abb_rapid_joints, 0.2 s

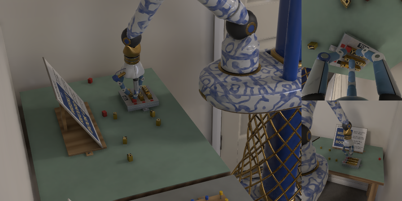R joints -12 42 -35 119 33 27 45, 438 -157 63, -1 -15 -99, 0 -99 15, 26, tips 0 -23 148, 18 10 147, -18 11 147. Torso joints 578. Base. Camera 874 1479 990, -26 -83 -50, -95 32 -5
MoveAbsJ [-12.0,42.1,-35.3,118.8,33.1,26.6,45.0], vmax, fine, tool0;
g_MoveTo 26.5;
Set_thumb [0.0,-22.7,147.7];
Set_index [17.7,10.1,146.5];
Set_middle [-17.7,10.6,146.9];
Set_torso [578.3];
Set_base [0.0,0.0,0.0];

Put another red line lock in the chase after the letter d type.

MoveAbsJ [-11.0,41.6,-34.5,118.7,33.5,27.0,44.2], vmax, fine, tool0;
g_MoveTo 24.9;
Set_thumb [0.0,-20.3,147.1];
Set_index [17.4,10.2,146.8];
Set_middle [-17.4,10.5,146.9];
